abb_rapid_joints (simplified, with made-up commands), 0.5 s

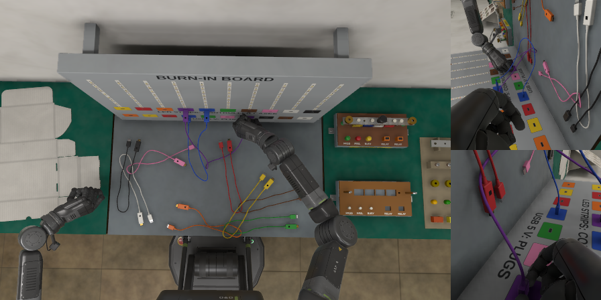R joints 43 30 -56 75 66 -29 -87, 613 -113 78, 79 -2 -62, -3 100 -7, 5, tips 20 33 107, 18 59 108, 6 46 63, -11 43 55, -22 42 51. L joints -40 53 33 110 114 -51 -133, 352 416 163, 81 0 -59, 0 100 0, 16, tips 17 -25 106, 17 -69 108, 6 -43 74, -10 -40 66, -21 -39 60. Torso joints 382. Base. Camera 339 -29 1275, 13 -1 -99, 1 -100 1
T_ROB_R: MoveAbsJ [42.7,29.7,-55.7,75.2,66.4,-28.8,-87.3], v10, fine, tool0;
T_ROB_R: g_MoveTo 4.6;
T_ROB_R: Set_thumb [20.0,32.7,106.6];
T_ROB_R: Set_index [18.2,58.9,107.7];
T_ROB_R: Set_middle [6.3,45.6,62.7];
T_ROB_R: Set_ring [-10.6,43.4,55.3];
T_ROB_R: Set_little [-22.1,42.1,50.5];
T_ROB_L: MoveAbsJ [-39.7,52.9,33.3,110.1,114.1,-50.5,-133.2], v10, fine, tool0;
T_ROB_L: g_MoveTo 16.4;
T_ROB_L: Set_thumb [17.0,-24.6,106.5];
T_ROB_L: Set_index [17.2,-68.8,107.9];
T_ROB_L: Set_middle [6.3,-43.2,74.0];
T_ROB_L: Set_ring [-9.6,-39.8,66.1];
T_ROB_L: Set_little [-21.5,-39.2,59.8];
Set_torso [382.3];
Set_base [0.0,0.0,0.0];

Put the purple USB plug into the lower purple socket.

T_ROB_R: MoveAbsJ [42.8,29.7,-55.7,75.0,66.6,-28.8,-87.5], v10, fine, tool0;
T_ROB_R: g_MoveTo 8.0;
T_ROB_R: Set_thumb [20.5,29.8,107.1];
T_ROB_R: Set_index [18.3,60.4,107.7];
T_ROB_R: Set_middle [6.3,45.6,62.8];
T_ROB_R: Set_ring [-10.4,43.3,55.4];
T_ROB_R: Set_little [-21.6,42.1,50.7];
T_ROB_L: Set_thumb [17.0,-24.1,106.9];
T_ROB_L: Set_index [17.2,-68.9,107.9];
T_ROB_L: Set_middle [6.3,-43.2,74.1];
T_ROB_L: Set_ring [-9.6,-39.9,65.5];
T_ROB_L: Set_little [-20.7,-39.3,59.9];
Set_base [-0.2,0.0,0.0];
